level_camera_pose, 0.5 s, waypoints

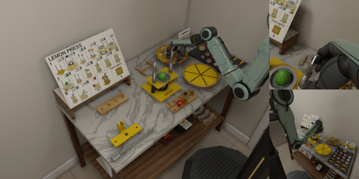R 222 920 1169, -27 96 -12, -70 -11 71, 35, tips 19 29 148, 31 83 150, 9 83 150, -13 49 80. Base. Camera 1116, -1 71 70, 100 1 0
R555730542473596488430489571035t500500500i500500500m500500500r500500500 B500500500

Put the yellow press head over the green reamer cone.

R567730565474597502442483580029t500504499i500498500m499498500r500500499
